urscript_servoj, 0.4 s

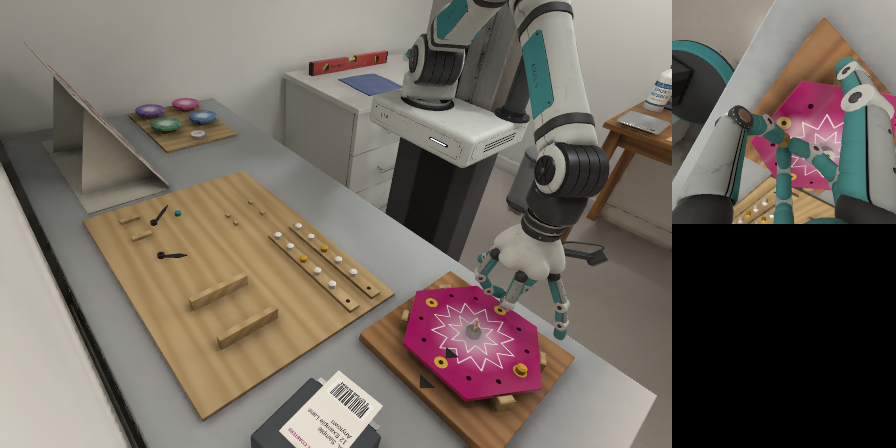R joints -55 40 88 0 52 70, 407 491 881, 0 -1 -100, 96 -26 0, 10, tips 0 -13 132, 90 -29 145, 8 10 132, -8 10 132, -94 -31 144. Torso joints 642. Base. Camera 975 635 1378, -56 -57 -60, -75 65 8
servoj([-0.9554, 0.7036, 1.5311, -0.0037, 0.9125, 1.2249])
rq_move(239)
set_thumb([0.000, -0.013, 0.132])
set_index([0.090, -0.029, 0.145])
set_middle([0.008, 0.010, 0.132])
set_ring([-0.008, 0.010, 0.132])
set_little([-0.094, -0.031, 0.144])
set_torso([0.642])
set_base([0.000, 0.000, 0.0000])

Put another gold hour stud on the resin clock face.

servoj([-0.9551, 0.7309, 1.5382, -0.0003, 0.8740, 1.2247])
rq_move(255)
set_thumb([0.000, -0.002, 0.123])
set_middle([0.001, 0.001, 0.124])
set_ring([-0.001, 0.002, 0.124])
set_little([-0.099, -0.033, 0.140])
set_base([0.000, 0.000, -0.0001])
